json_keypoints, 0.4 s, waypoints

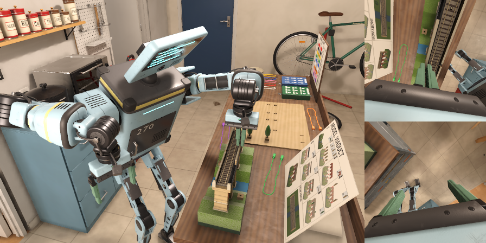R 411 -369 215, 0 0 -100, 0 -100 0, 110. L 545 80 237, 0 0 -100, -88 -48 0, 5. Base. Camera 1030 -618 788, -66 57 -48, 67 74 -5
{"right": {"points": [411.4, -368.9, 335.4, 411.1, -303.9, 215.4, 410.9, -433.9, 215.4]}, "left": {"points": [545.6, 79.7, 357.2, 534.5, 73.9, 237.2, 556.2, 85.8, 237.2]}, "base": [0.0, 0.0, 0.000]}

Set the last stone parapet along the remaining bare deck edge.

{"right": {"points": [410.8, -369.3, 335.5, 410.6, -304.1, 215.6, 410.4, -434.1, 215.4]}, "left": {"points": [566.3, 21.9, 343.8, 558.2, 17.0, 223.8, 575.8, 26.5, 223.9]}, "base": [-0.1, 0.1, 0.000]}
